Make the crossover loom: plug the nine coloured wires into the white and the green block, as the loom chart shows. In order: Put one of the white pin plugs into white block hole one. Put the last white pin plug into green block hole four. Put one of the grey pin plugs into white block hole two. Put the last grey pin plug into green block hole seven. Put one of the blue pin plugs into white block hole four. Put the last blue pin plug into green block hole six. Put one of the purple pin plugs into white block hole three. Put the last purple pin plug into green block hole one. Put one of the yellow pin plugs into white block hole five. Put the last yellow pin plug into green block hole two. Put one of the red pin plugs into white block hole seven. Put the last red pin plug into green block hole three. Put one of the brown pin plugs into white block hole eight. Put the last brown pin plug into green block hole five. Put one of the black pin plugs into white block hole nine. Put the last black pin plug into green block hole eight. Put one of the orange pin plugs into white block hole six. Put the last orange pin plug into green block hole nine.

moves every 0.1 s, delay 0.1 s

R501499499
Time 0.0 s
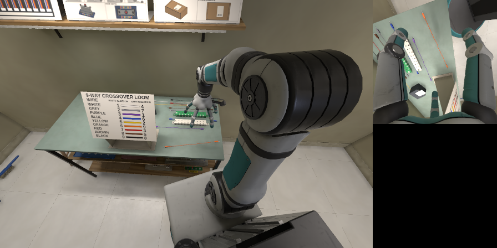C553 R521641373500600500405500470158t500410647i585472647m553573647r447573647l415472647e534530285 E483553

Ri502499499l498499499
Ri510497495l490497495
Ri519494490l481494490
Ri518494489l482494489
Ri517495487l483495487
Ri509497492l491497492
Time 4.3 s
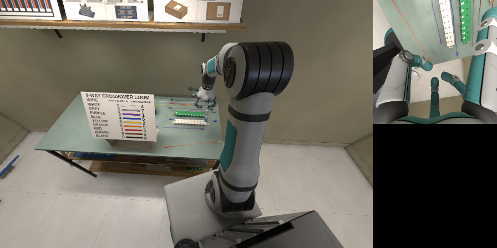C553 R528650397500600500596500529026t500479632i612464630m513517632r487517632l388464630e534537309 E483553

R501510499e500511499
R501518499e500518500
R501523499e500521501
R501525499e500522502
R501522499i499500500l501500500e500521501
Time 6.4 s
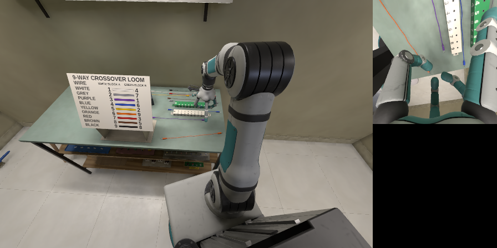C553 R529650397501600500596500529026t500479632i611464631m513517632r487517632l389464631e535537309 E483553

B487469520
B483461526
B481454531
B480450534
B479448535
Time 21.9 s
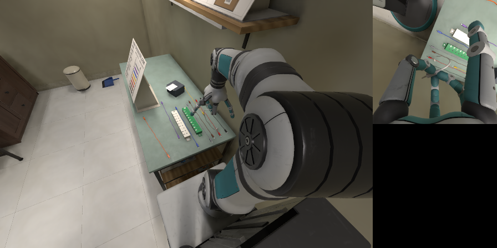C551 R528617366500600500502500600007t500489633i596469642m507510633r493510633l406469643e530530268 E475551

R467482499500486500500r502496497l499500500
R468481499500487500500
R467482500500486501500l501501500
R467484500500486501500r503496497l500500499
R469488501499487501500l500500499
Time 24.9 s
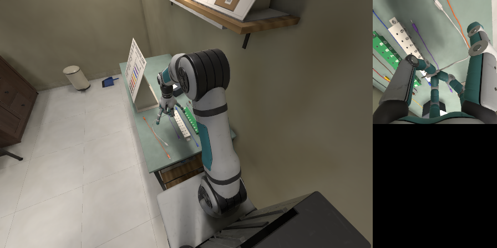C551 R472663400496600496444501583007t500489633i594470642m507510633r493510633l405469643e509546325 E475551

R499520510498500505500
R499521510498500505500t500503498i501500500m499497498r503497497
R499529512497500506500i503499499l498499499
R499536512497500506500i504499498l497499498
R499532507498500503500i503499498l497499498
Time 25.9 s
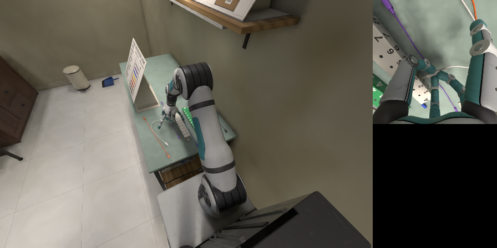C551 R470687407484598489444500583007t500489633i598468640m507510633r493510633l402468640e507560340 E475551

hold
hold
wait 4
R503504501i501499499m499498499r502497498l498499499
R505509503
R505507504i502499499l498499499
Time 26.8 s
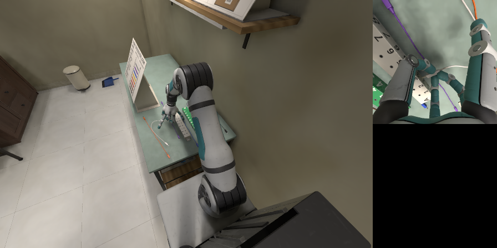C551 R471688408485598489444500583007t500489633i599468640m507510633r493510633l400468639e507562341 E475551

R505501503t500502498i502500499m498498498r502498498
R505499502501499499500i502500499l498500499
R505498501503499497500i502499498l498500499
R505495501505500494500l498500499
R505493502506500492500t500502499m498498498r501498499l498500499
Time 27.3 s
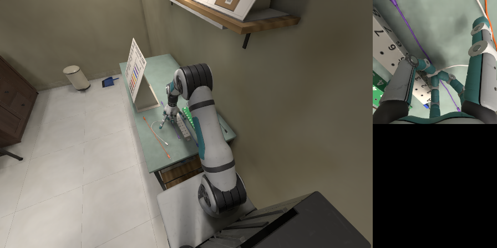C551 R473689409488599492443500582008t500488633i602467638m508510633r494510633l398466638e507561340 E475551

R505492502507500490500i502500499
R505493501507500490500l498499498
R506494502507500490500i501500499
R507495502507500489500
R507496502507500489500
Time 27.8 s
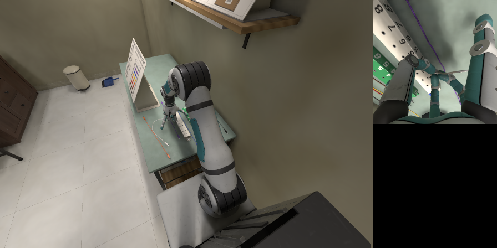C551 R476685411507600505444500583007t500489633i604466636m507510633r493509633l396466636e503558336 E475551

R507497503507500490500
R506498503506500491500
R505499502506500492500
R504499501
R502499500
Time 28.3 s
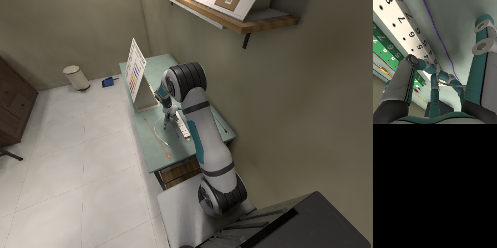C551 R479685413523596517443500582006t500489633i605466636m507510633r494509633l396466636e500558334 E475551

hold
hold
hold
hold
R502500499
hold
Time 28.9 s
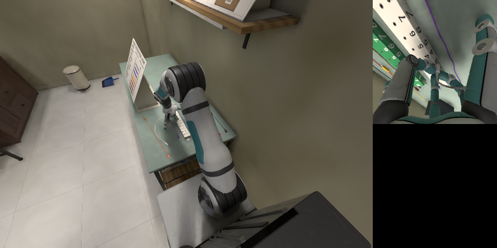C551 R479685413524596517443500582006t500489633i605466636m507510633r494509633l396466636e500558334 E475551

hold
R499495497t500503498i501499499r501499499l499500499
R496489496500499500500t500505496i500500501m497495497r503497497l500500501
R497483500499492501500t500508493i496501503m495493494r505494494l504501503
R501480505497483503500t500509493i494502504m494492494r505494494l506502504
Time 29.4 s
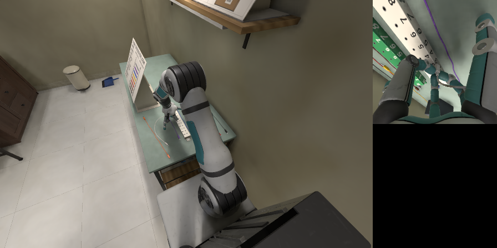C551 R478682412523596517441500581005t500490632i606466635m507510633r494507631l394465635e501555332 E475551

R504485509495475504500i494502504m494491493l506502504
R504491512494470504500i493502504l506502504
R503495512493467504500i493502504l506502504
R503496512493466504500i493502504l506502504
R504496513492465503500i494502503m495490492
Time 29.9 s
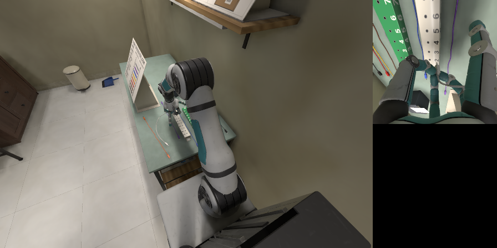C551 R479676418508599514408501540003t500490632i595469642m506511633r496504629l404469642e507554334 E475551

R504496514492463501500
R503496514492462500500
R503497513492464499500
R502500511493470498500
R501504507496480499500
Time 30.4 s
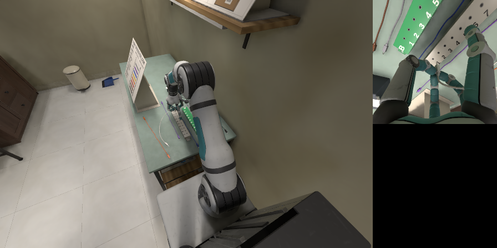C551 R480675425502600501404502472003t500490632i590471645m507511633r496504629l407470644e508562342 E475551

R501505503498490499500
Rt500508494i499501501m495491493r503498498
R501500499500499500500t500506496m496492495r502499500
Rr502499499
Rt500506495
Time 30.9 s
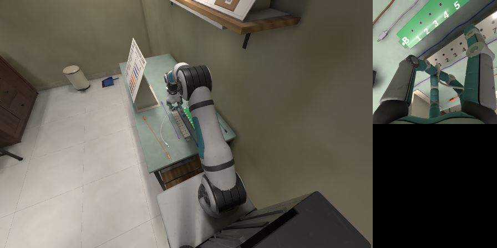C551 R480676427503600498409502459003t500491632i589471645m507511634r496504630l407470644e507564343 E475551

hold
hold
R502505501501500505500
R503509502501501509500
R503506501501501507500t500507494m495491493r502498498
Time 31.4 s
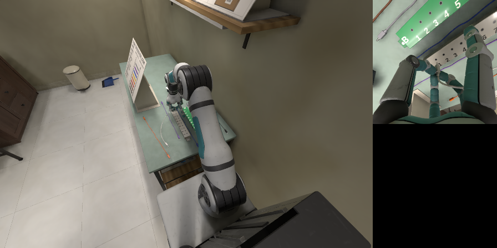C551 R480678427498600499409498459003t500490632i589472646m506511634r496504630l407470644e509564344 E475551

Rt500507495m495492494r502499499
hold
hold
hold
R501501499
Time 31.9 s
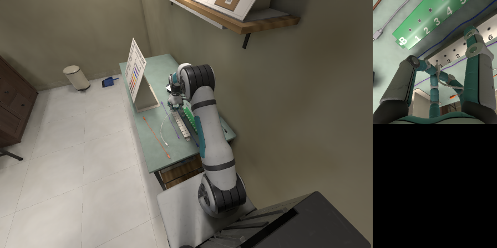C551 R480679427494600499409494459002t500491633i589472646m506511634r496504630l407470644e510564344 E475551

R501503499
R500504499
R499503499
R500503499
R501503499
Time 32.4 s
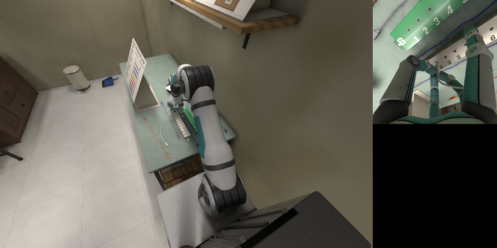C551 R480681427494600499409494459002t500491633i589472646m506511634r496504630l407470644e509565345 E475551

R501504499
R501505499m495491494r503498498
R501505499t500508494m495490493r503497497
Rt500509493m495489492
Rr504497496
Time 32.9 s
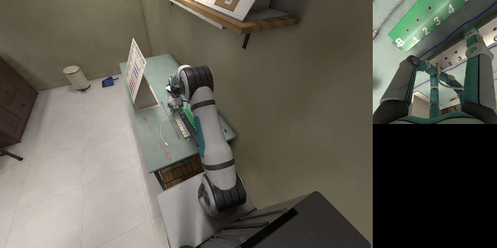C551 R480683427494600499409494459002t500491632i589472646m505512634r496504630l407470644e509566345 E475551

hold
hold
R500502499
R500503499
hold
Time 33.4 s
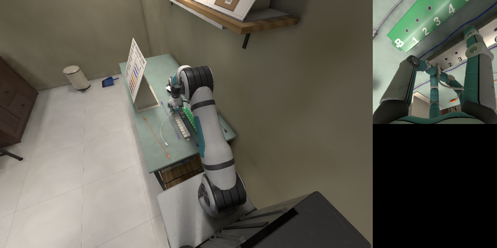C551 R480684427494600499409494459002t500491632i589472646m505512634r496504630l407470644e509566346 E475551

hold
R501502499
hold
hold
R501494499
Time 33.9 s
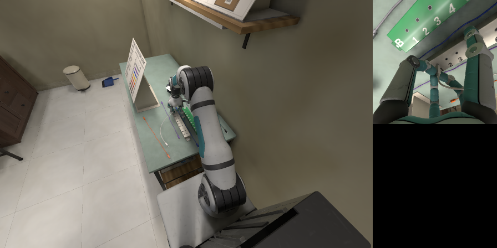C551 R480684428494600499409494459002t500491632i589472646m505512634r496504630l407470644e509566346 E475551

R501487499
R500482499
R501483499t500507494m496489493r503498498
R501489499t500506495m497490493r502499498
hold
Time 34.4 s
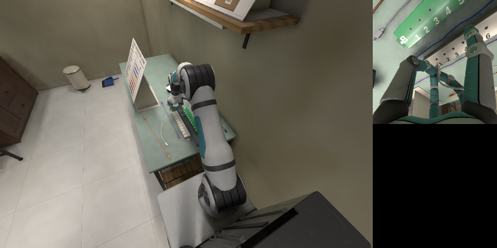C551 R480677427494600500409494459002t500491632i589472646m505512634r496504630l407470644e510563343 E475551

hold
hold
R504504500499499501500
R506509499499499502500
R504509499500500502500
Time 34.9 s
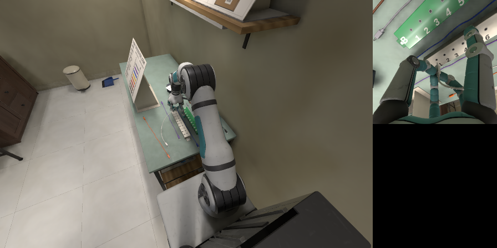C551 R481679427493600498409493459002t500491632i589472646m505512634r496504630l407470644e511564344 E475551

R499505500
R497503500
R497503499
R499503499
R500504500
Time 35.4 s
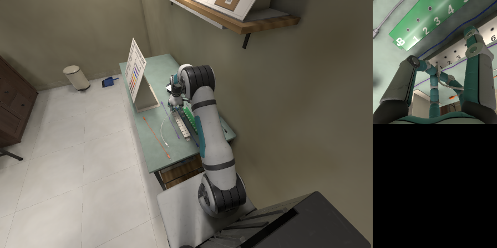C551 R480682427492600499409492459002t500491632i589472646m505512634r496504630l407470644e510565345 E475551

R501505500
R501505499t500507495m496490493r503498498
R501504498t500508494m496489493
Rm496489492r504497497
Rt500509493m495488492
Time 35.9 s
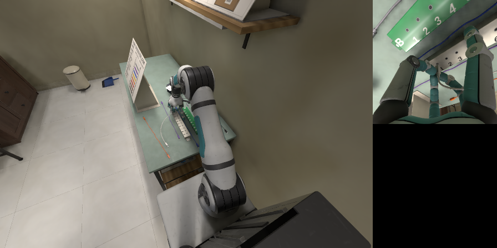C551 R480683427492600499409492459002t500491632i589472646m505512634r496504630l407470644e510566346 E475551

R501501499
hold
hold
R500502499
R500503499
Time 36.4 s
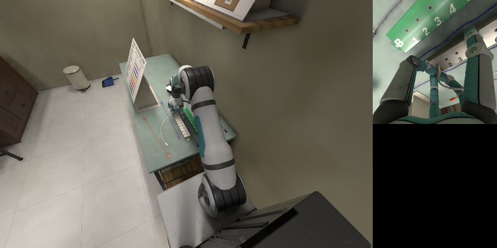C551 R480684427492600499409492459002t500491632i589472646m504512634r495504630l407470644e510566346 E475551

R501503499
hold
hold
hold
R501496498
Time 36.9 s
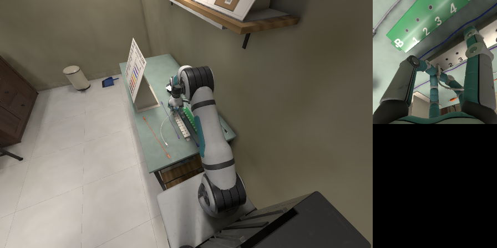C551 R480684428492600499409492459002t500492632i589472646m504512634r495504630l407470644e510566346 E475551

R501490498
R500486499t500508494m497489492r504498497
R500486499t500509493m496488492r504497497
R501491500t500507495m498490493r503499498
hold
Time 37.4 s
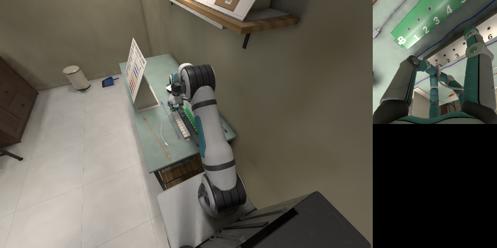C551 R480679427492600499409492459002t500491632i589472646m504512634r495503630l407470644e510564344 E475551

hold
hold
hold
R503502499499500499500
R505505500499500498500
R502505500
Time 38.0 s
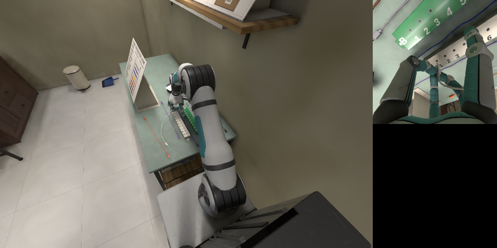C551 R481680427493600498409493459002t500491633i589472646m504512634r496504630l407470644e510565345 E475551

R499504499
R498503499
R498503500
R499503500
R500504499
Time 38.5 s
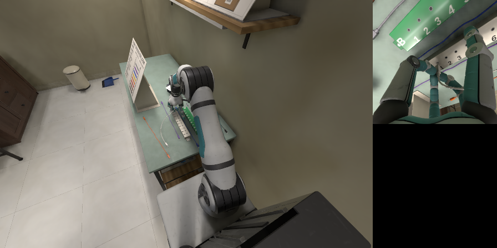C551 R480682428494600498409493459002t500492632i589472646m504512634r496504630l407470644e509566346 E475551

R501505499
R501506499t500507494m497489493r503498498
R501505499t500508493m496488492r504497497
Rt500509493
hold
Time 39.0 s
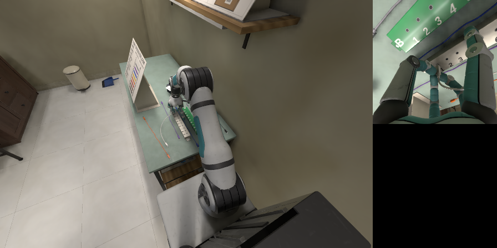C551 R480684428494600498409493459001t500492632i589472646m504512634r496503630l407470644e509567346 E475551

hold
R501504499
R501506499
R501506499
hold
hold
